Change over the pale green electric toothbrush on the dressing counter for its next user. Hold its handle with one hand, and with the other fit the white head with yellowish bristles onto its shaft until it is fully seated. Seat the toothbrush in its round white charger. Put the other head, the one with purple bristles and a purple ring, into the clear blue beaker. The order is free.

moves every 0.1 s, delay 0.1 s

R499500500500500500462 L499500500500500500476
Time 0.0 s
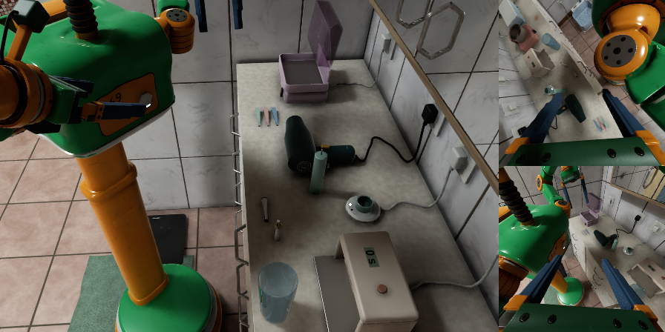C545 R451582369530557576589513456080e394580331 L483599454508589455414529543080e451582503

R501504501500501499500 L502502498499500501500
R505510503500502497500 L506505495e511503502
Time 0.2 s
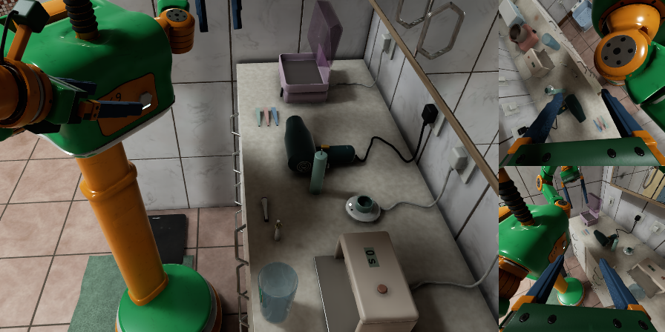C545 R451582369530557576589512456059e394580331 L483599454507589455414529542065e451582503

R511520504501504495500 L513510490498500503500e517504503
R518531506502506492500 L521516484495500506500e520502502
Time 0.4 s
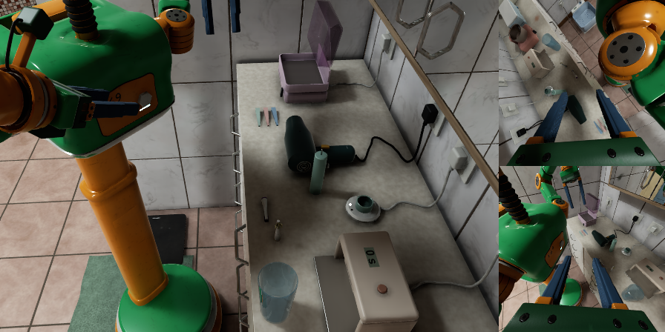C545 R452585370533556576588510454042e393581331 L485600452506589454414528542056e454583503

R522537507502508490500 L527520481494499507500e523502501
R523540508502509489500 L529521480494499506500
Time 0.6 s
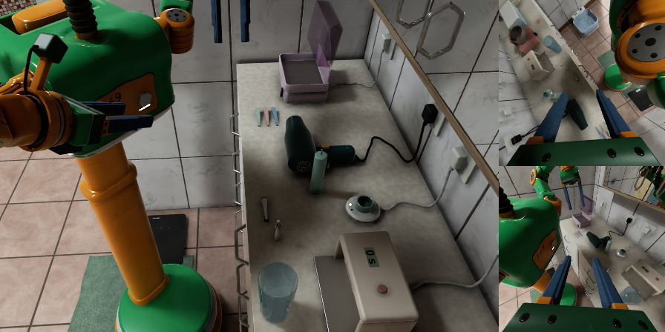C545 R457593372541552575586505449042e390585330 L490604448500587450412524541056e458583504

R522541508503509489500 L529522482494498506500
R522541508503510490500 L529524485495497507500
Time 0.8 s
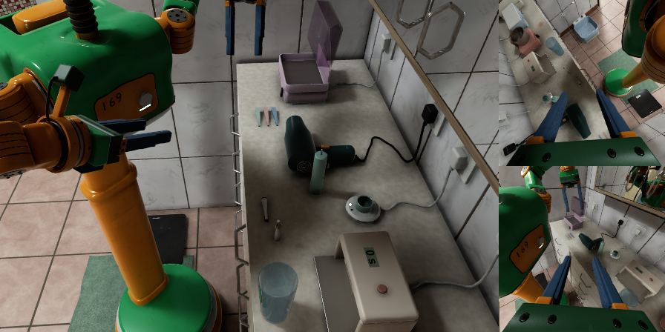C545 R463602373550547573583499444042e386590330 L497609444495584447411520540056e464584504

R522541509503511490500 L529526488495497507500
R522540508503511491500 L529527491494496506500
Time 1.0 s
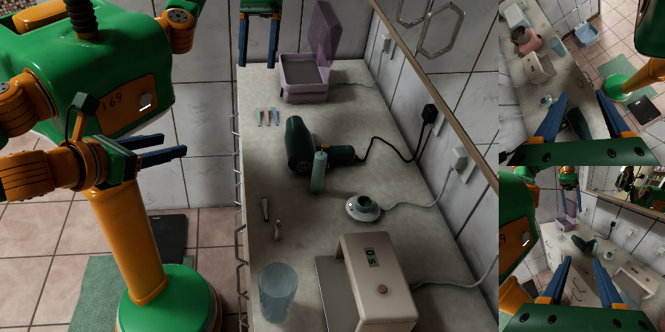C545 R468611375559541570578495437042e383595330 L504615440490582443409516538056e471585503

R521540508503512492500 L528528495495495506500
R521541508504513493500 L528530499496494506500
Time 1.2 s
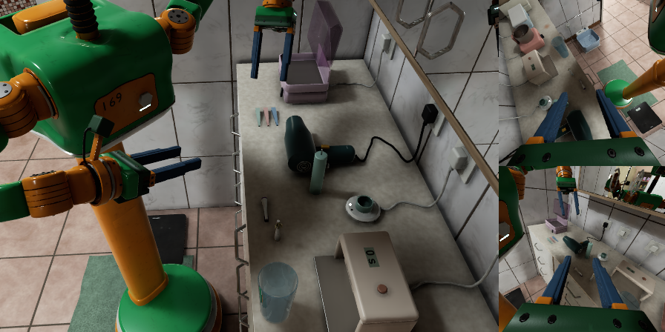C545 R475623377569533564570491429042e383601330 L512622438486578439407510534056e478587502

R521541507504514495500 L526532503496493505500
R521542507503515498500 L524533505496492504500
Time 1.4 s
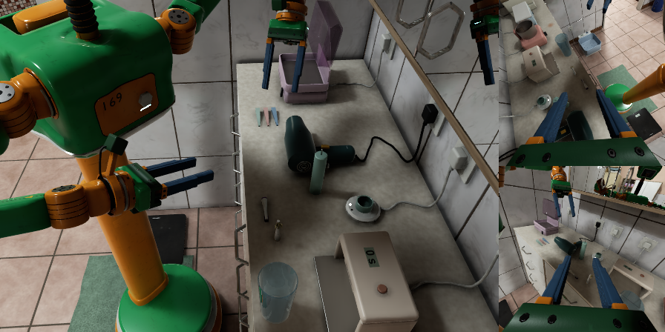C545 R479630379575529559564491424042e384603330 L516628438485575436405507531056e480588501

R520543506503515501500 L523535506497491504500
R519544504502514503500e534512499 L522536506497489504500
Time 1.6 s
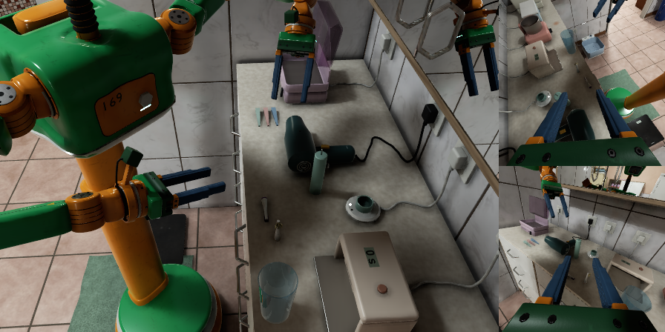C545 R484639381582526551555492417042e389608330 L522635439485572432403504525056e483589500

R519546503501513505500e536516503 L520537503497487503500
R519548503500512507500 L518538500498486501500
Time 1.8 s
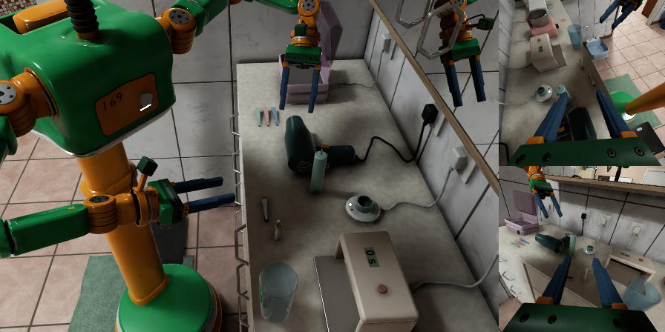C545 R490651382587528542544496410042e400613330 L528645440490569428401500515056e487592498

R519547503499512508500 L517537495498486500500
R519547503498511508500 L516536489498485500500
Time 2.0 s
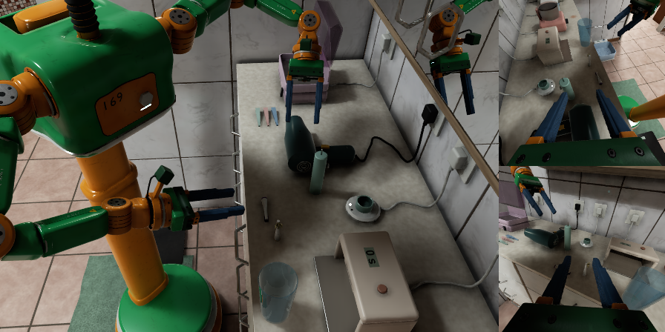C545 R494659383588531536539498408042e404616331 L531652439495568427400500507056e488593498

R519546503498510509500 L514535486498485499500
R518544503498510509500 L512533484498486499500
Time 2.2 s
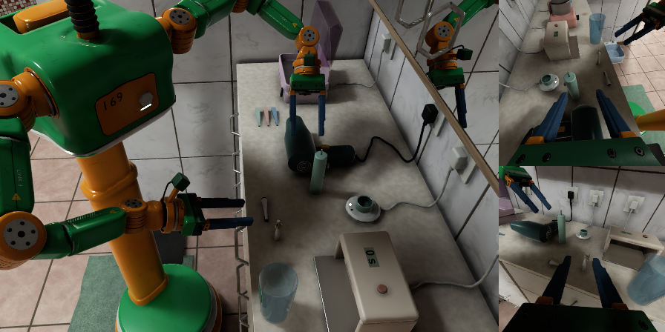C545 R499669384589536529531499405042e412620335 L535660436502566425400499496056e491595496

R514535502498508507500 L509526487499488499500
R509523502499505505500 L506517492500491498500
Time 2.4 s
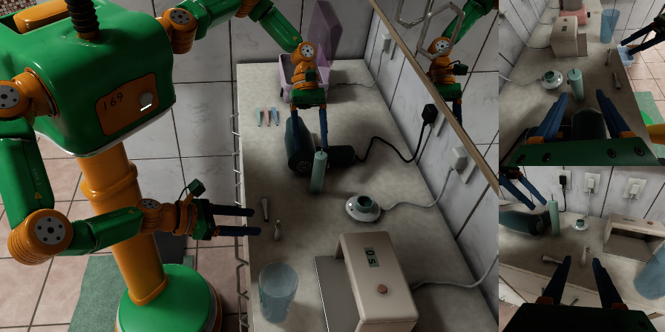C545 R503678384588542522525500403042e419625339 L538667432509565424401499487056e493597494

R504513501499503503500 L502509496500495499500
R500505500
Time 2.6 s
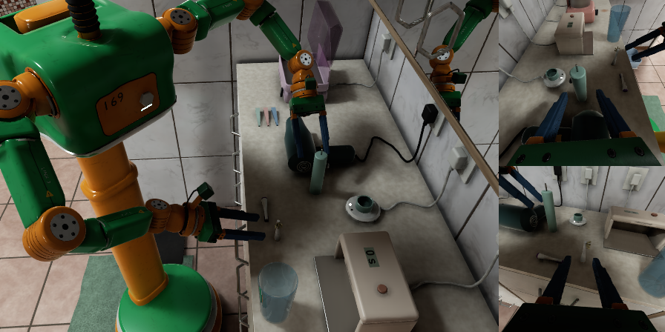C545 R505682385587544520522500402042e422627343 L539670431514564425402500481056e495598493

L499500500
hold
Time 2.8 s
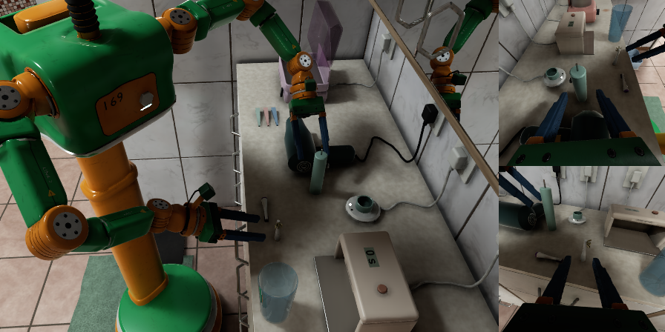C545 R505683385587545519521500402042e422628343 L539670430515564425402500480056e495599493

hold
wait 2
R498500500 L497499499
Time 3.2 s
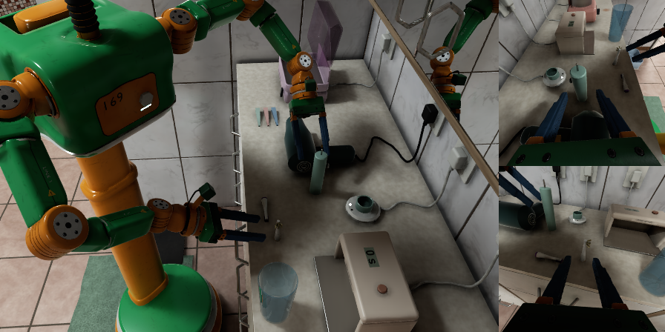C545 R505683385587545519521500402042e423628343 L539670430515564425402500480056e495599493

hold
L498499500
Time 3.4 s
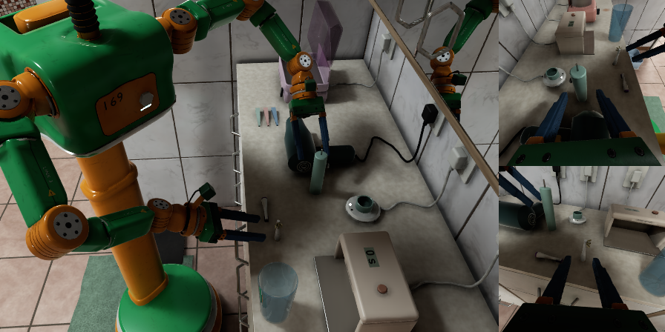C545 R505683385587545519521500402042e423628343 L539670430515564425402500480056e495599493

R498500500
hold
R499500500 L499500499
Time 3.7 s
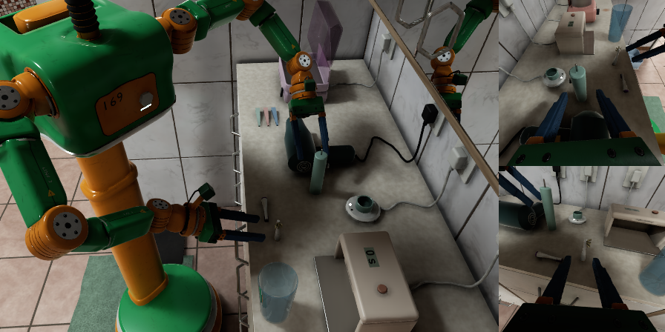C545 R505683385587545519521500402042e422628343 L539670430515564425402500480056e495598493

R503502500 L500502496
R508505500501501500500 L502505492
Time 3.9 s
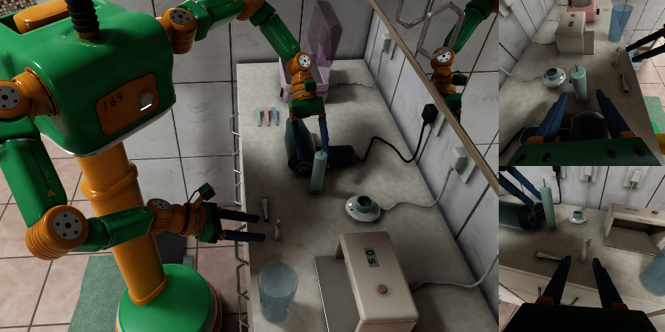C545 R505683385587545519521500402042e423628343 L539670430515564425402500480056e495599493

R514508501 L504511486500499499500
R519511502 L505515482
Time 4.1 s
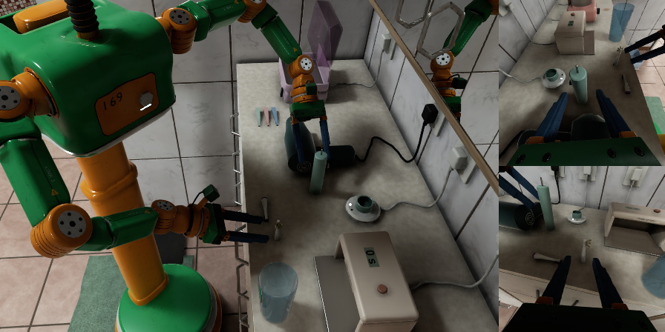C545 R508685385587545518520500402042e424629345 L540672428515564425402500480056e497599491

R519511503 L503515482
R516508503 L502512485
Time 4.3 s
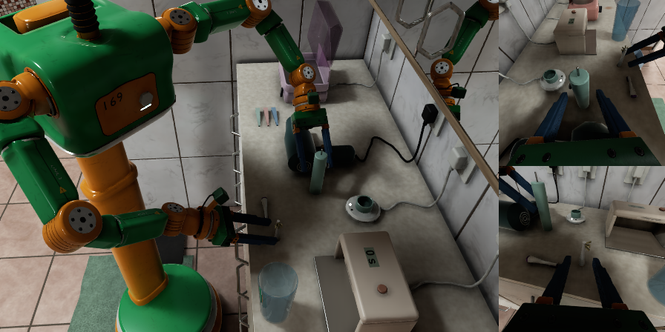C545 R513687385587545519520501402042e426631348 L541676423516564425402500480056e500602488

R510505502 L500507491
R503503501 L499503495
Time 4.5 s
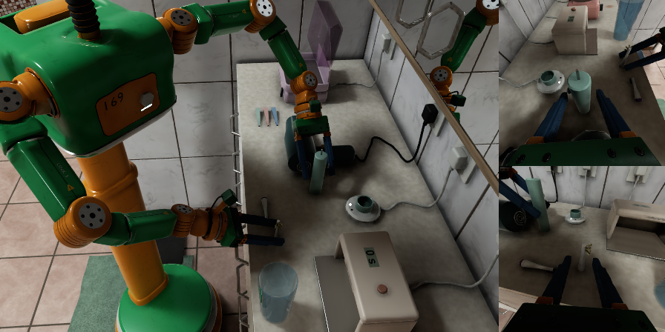C545 R517689386587545519520501402042e429633353 L542679420516564425402500480056e502604485

R500501501
hold
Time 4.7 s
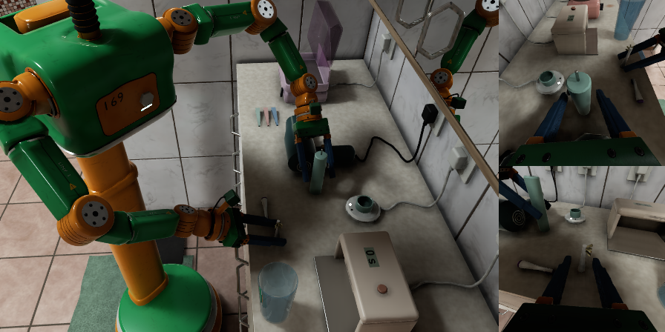C545 R517690386587545518520501402042e429633353 L542679420516564425402500480056e503604485

hold
R499499499500500500460 L499500500499500500460
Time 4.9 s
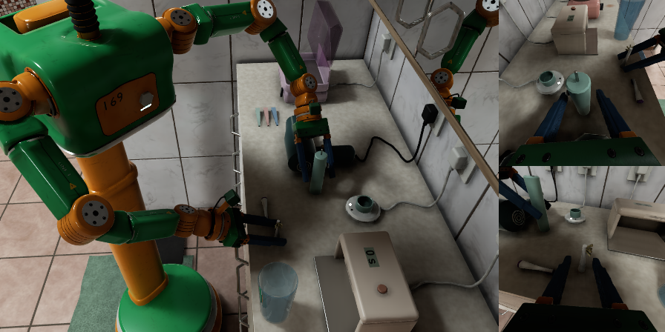C545 R517690386587545518520501402042e429633354 L542679420516564425402500479056e503604485

R499499500500500500460 L498500500499500500460
R498500500500500500471 L498499500500500500460
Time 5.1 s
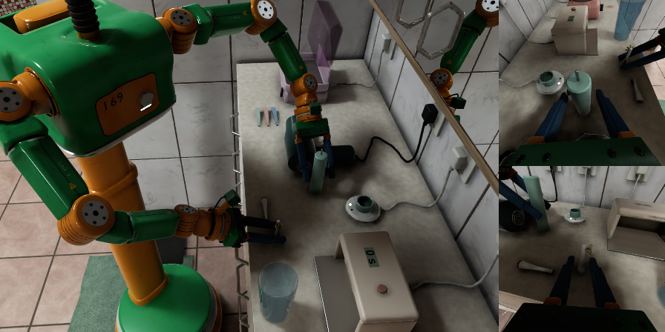C545 R517690386587545518520501402019e429633354 L542679420516564425402500479043e503604484

L499499500501500500467
R498498500 L498498500
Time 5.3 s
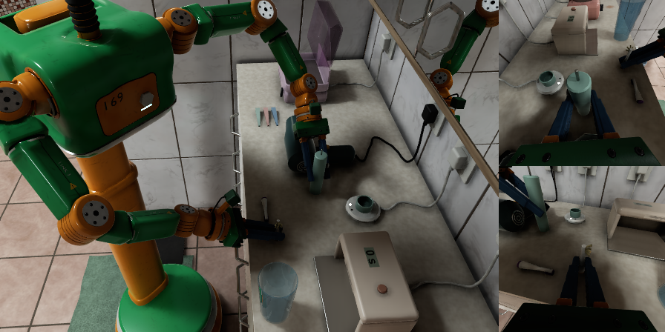C545 R517690386587545518520501402011e429633354 L542679420516564425402500480030e503604484

R499493500 L498495500
R499486499 L498490499
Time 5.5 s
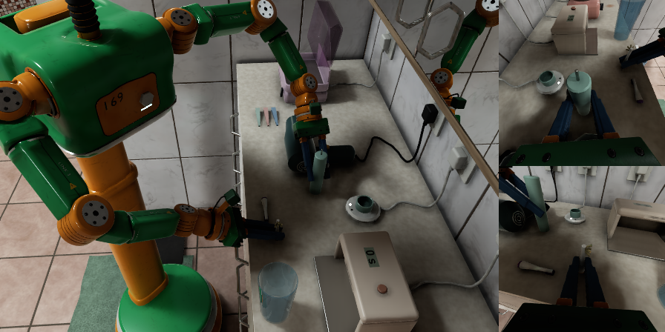C545 R517689386587546518520501402011e429633353 L542679420516564425402500480030e503604485

R499475500500498499500 L496484497
R499463500500497499500 L492479494500500500500
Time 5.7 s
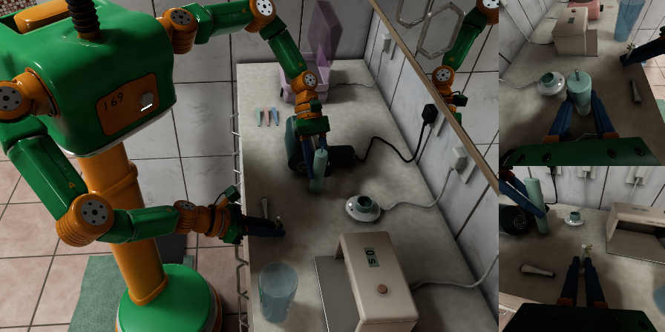C545 R517685386587546518520501402011e430630352 L542676419516565425402500479030e502603485

R498455501500494500500 L486479489501499501500
R499451502501492501500 L480482483502499502500
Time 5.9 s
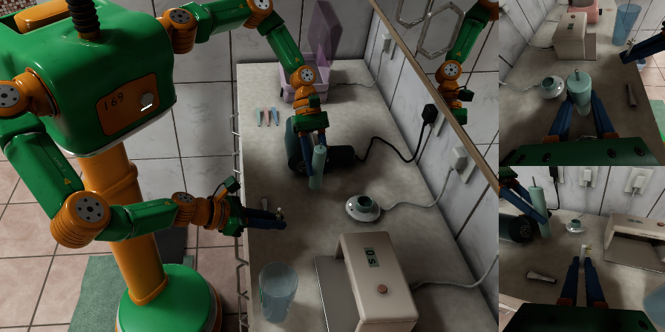C545 R517673386586546523525501403011e432619345 L539671417516566426402500479030e499601489

R503453506503491501500 L477488478502499503500
R506454511503491501500 L475493476502498503500
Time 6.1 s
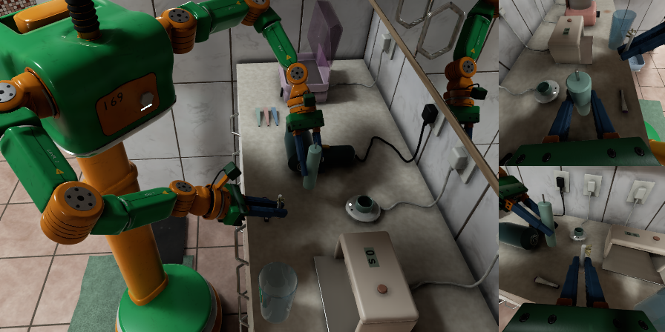C545 R518663388584546529531503405011e434610342 L534668412515568428403498478030e499600489

R510455516503493501500 L476498475503498502500
R513457521503495501500 L477501475503498502500
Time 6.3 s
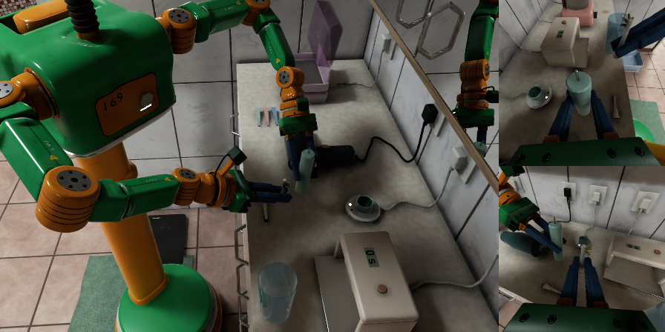C545 R519655390582547533535505407011e435605342 L530668409515569429403497476030e499600489

R514459523503496501500 L482501480
R513460522503497501500 L487500486500499500500
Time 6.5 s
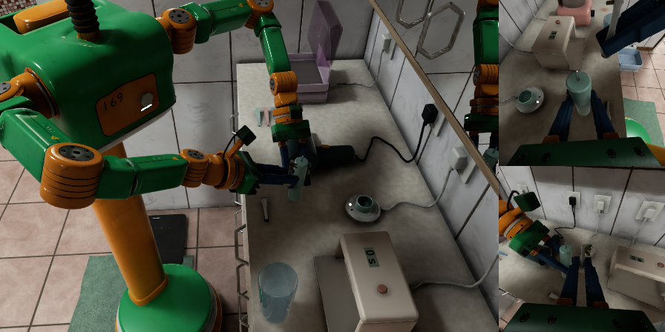C545 R523646395580547537539507408011e438596344 L526669403515571431403497475030e501601487

R510470517503498500500 L492500493500499500500
R506482513
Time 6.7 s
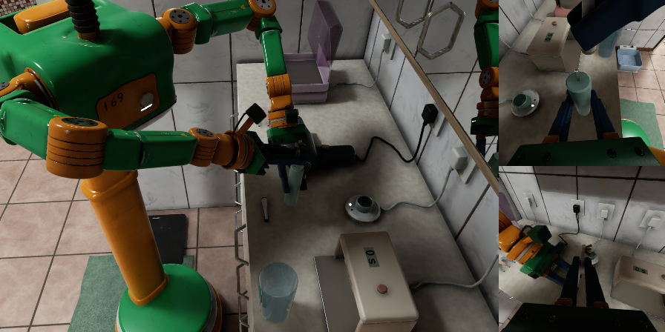C545 R526638399579547540540510409011e441587349 L525669401516571431403497474030e502602485

R502493507501499499500
R499502502
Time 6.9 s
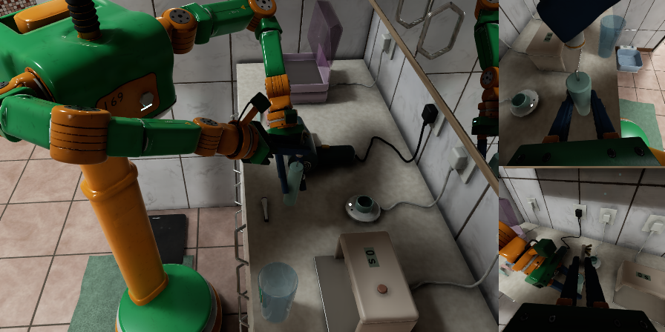C545 R527635402579547541541510409011e442584351 L524669401516571431403497474030e503602485

R498506500
R498507500
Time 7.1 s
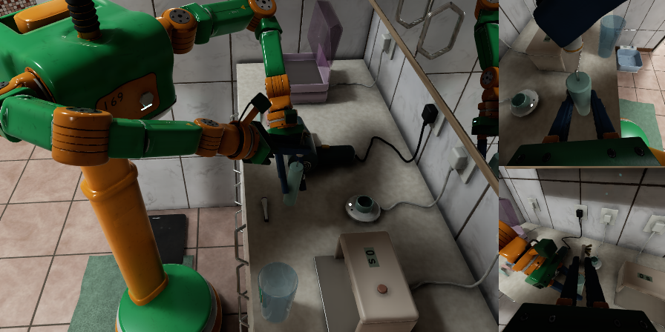C545 R528636402578546541542511410011e443585351 L524669401516571431403497474030e503602485

R498505500
R498503501
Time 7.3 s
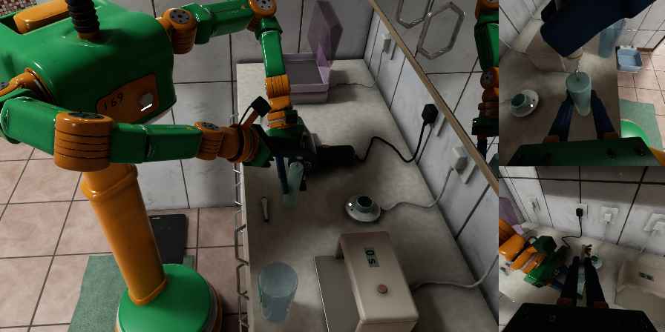C545 R528638402579546542542511410011e443587351 L524669401516571431403497474030e503602485

hold
hold
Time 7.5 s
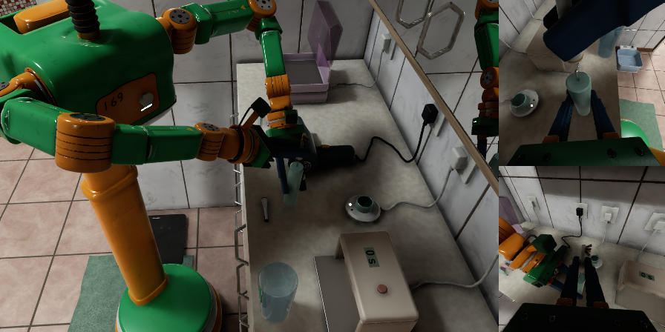C545 R528638402578546541541510410011e443587351 L524669401516571431403497474030e503602485

hold
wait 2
R497499499 L497500499
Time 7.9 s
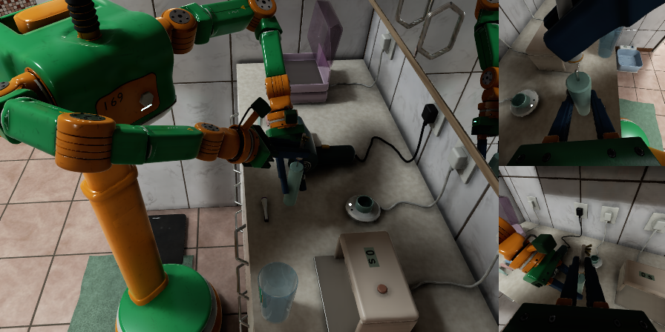C545 R528638402578546541541511410011e443587351 L524669401516571431403497474030e503602485

hold
hold
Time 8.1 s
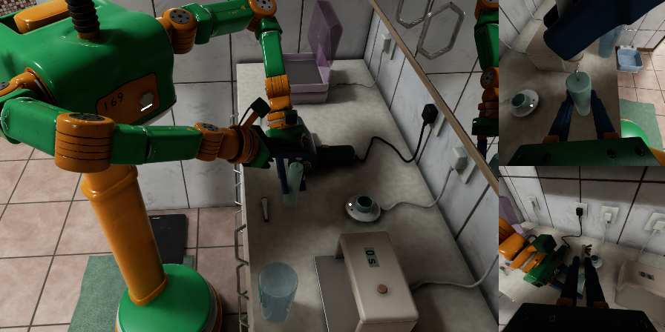C545 R527638402579546541541511410011e443587351 L524669401516571431403497474030e503602485

hold
R498501501
R498503502
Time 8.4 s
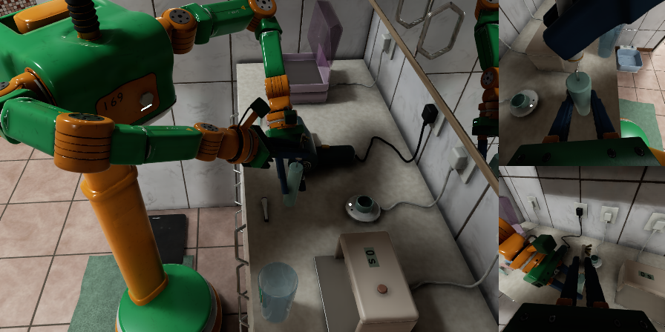C545 R527638402579546541541510410011e443587351 L524669401516571431403497474030e503602485

R498506502
R497509502
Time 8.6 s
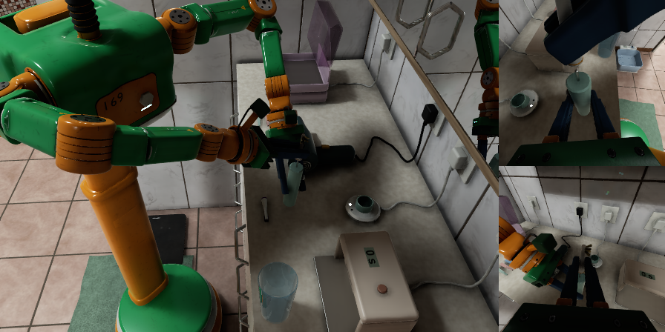C545 R527639403579546541541510410011e443588351 L524669401516571431403497474030e503602485

R497510502
R497511501
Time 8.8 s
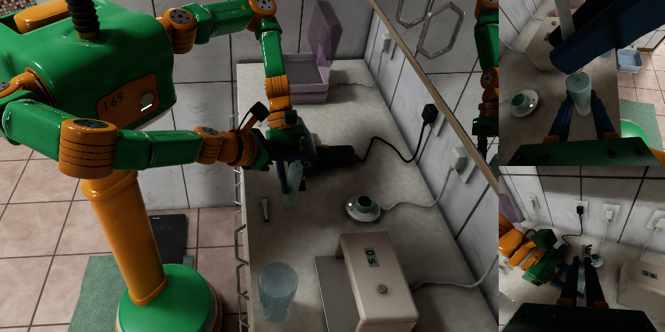C545 R527642403579546541541511410011e444591351 L524669401516571431403497474030e503602485

R497512501
R497512501
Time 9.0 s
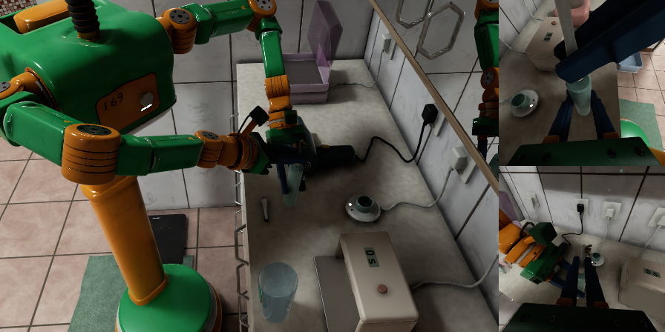C545 R527645403579546541541510410011e444593351 L524669401516571432403497474030e503602485

R497512501
R497513501
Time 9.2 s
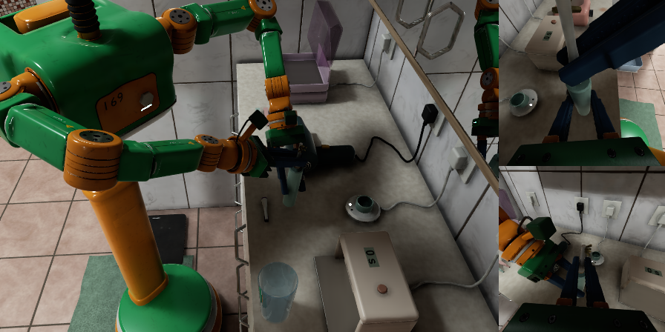C545 R527646403579545541541510409011e444595351 L524670401516571432404496474030e503602485

R497511502
R497509502
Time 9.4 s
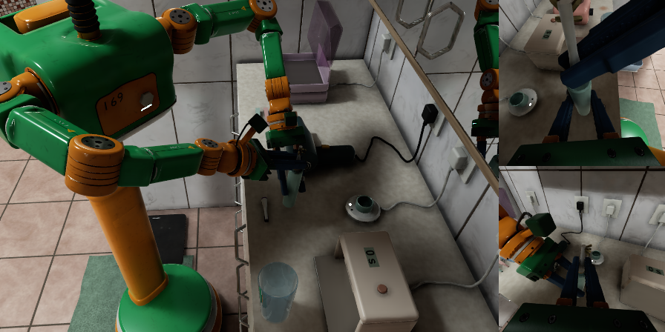C545 R527648403579545541541510409011e444597350 L524670401516572432404496474030e503602484

R497507502
R497505502
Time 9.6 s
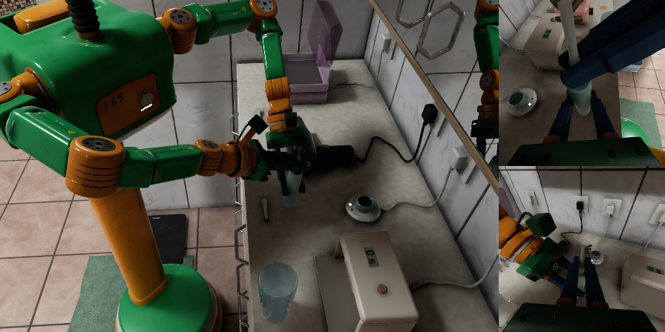C545 R527648403579545541541510409011e444598350 L524671401516572432404496474030e503602484

R497501501
R497497501
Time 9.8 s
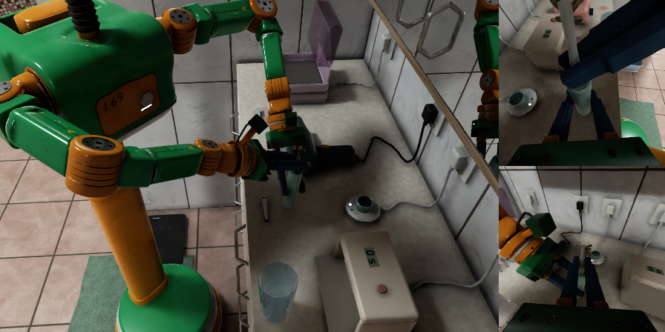C545 R527647403579545541541510409011e444597350 L524670401516571432404496474030e503602484

R498495501
R498494501
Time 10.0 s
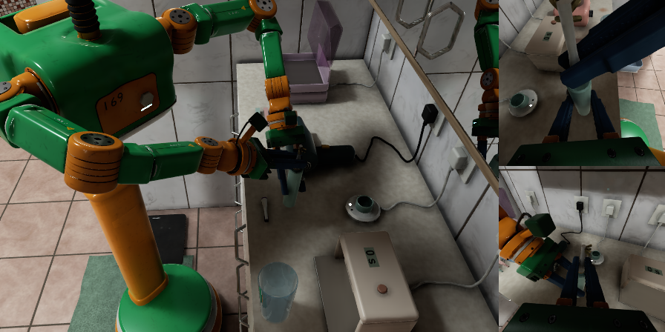C545 R527646403579546541541510409011e444596350 L524669400516571431403497474030e503602485

R498495500
R498496500
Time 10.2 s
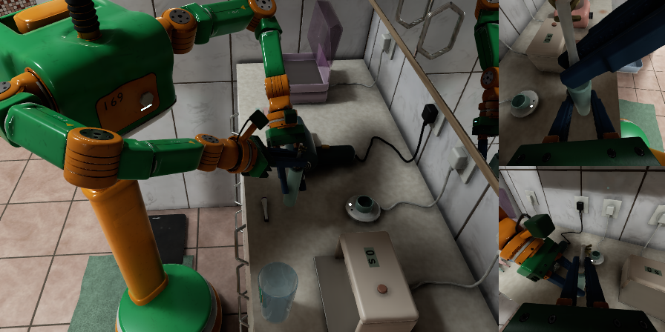C545 R527646403578546541541510409011e444594351 L524668400516570431403497474030e503602485

hold
hold
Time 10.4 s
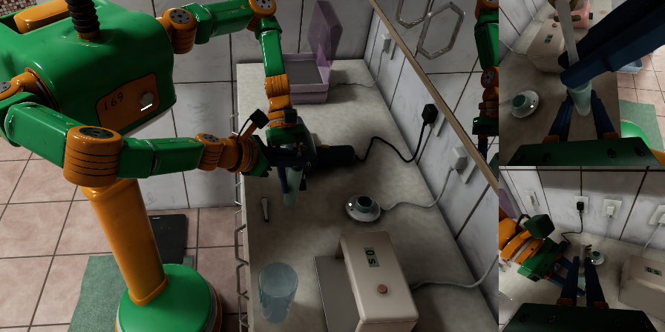C545 R527645403578547541541510410011e444593351 L524668400516570431403497474030e502602485

R498498500
R498499500
R498500500
R498501500
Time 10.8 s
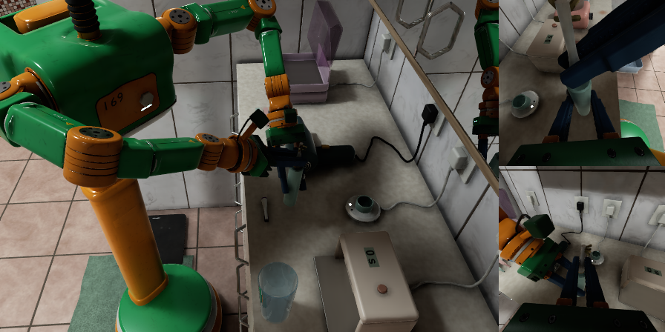C545 R527645403578546541541510410011e444594351 L524668400516570431403497474030e502602485

R498501500
R498501500500500500520
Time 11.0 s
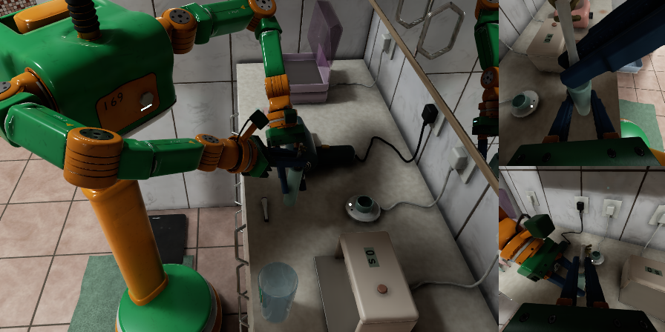C545 R527646403578546541541510410011e444594351 L524669401516571431403497474030e502602485

hold
hold
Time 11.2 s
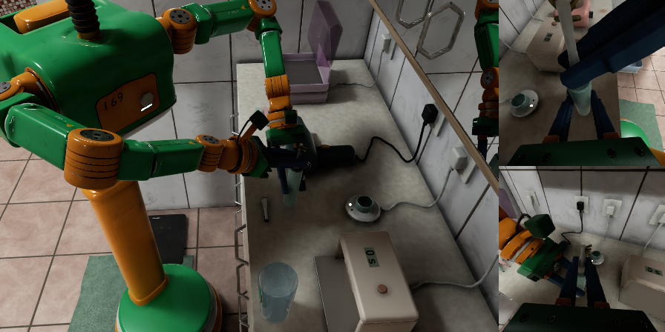C545 R527646403578546541541510410023e444594351 L524669401516571431403497474030e503602485

hold
R497499500
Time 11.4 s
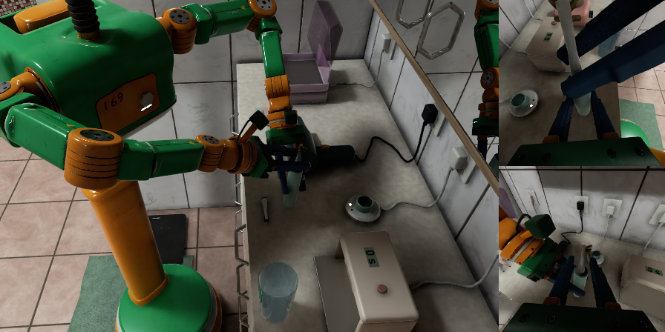C545 R527646403578546541541510410031e444594351 L524669401516571431403497474030e503602485

R493496497
R487493494 L499499500
